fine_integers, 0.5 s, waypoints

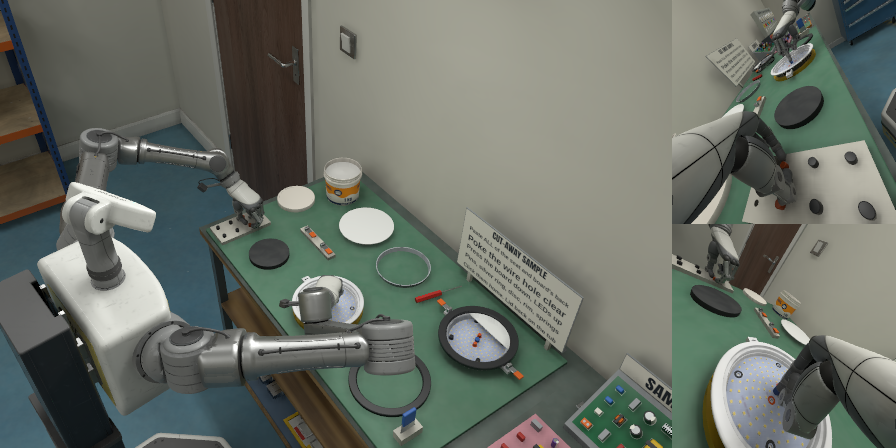R 565 -77 47, 20 13 -97, 81 53 24, 0, tips 22 47 87, 17 60 137, 7 47 81, -11 44 71. L 604 351 27, 1 -4 -100, -33 94 -4, 5, tips 17 -35 122, 18 -67 123, 7 -47 80, -11 -44 71. Base. Camera -202 -1000 1402, 49 57 -66, 76 -65 0
56459,-7663,4673,14236,26472,3279,0,2245,4738,8669,1719,5998,13677,670,4731,8053,-1106,4359,7132,60355,35074,2684,-5244,30888,-644,516,1721,-3533,12168,1841,-6657,12319,703,-4681,8002,-1061,-4385,7139,0,0,0

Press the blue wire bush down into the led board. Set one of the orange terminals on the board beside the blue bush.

56414,-7943,2462,14441,26631,2815,0,2294,4738,8643,1922,4764,13267,651,4706,8069,-1107,4358,7123,60419,35140,2290,-5248,30932,-600,0,1874,-4384,12215,1973,-5857,12347,698,-4693,8025,-1059,-4386,7149,-21,5,0
